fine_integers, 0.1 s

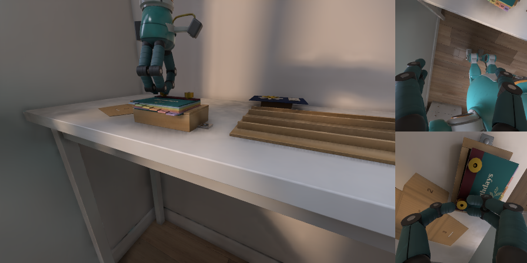R 497 164 54, 0 0 -100, -100 -4 0, 19, tips 0 -18 129, 12 17 131, -12 17 131. L 262 252 204, 0 0 -100, 0 -100 0, 126, tips 0 75 145, 12 -74 147, -12 -74 147. Base. Camera 186 20 92, 91 20 -35, 22 -98 0
49738,16446,5383,-22634,21754,-71,1861,0,-1839,12892,1152,1740,13053,-1151,1725,13055,26152,25197,20428,31394,8,10,12610,0,7514,14545,1151,-7405,14655,-1152,-7405,14655,0,0,0

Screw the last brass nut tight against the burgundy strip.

49738,16449,5283,-27350,15389,-60,1284,0,-1339,12992,1151,1340,13053,-1152,1325,13056,26144,25169,20391,31391,11,5,12610,0,7514,14545,1151,-7405,14655,-1152,-7405,14655,-6,-10,0
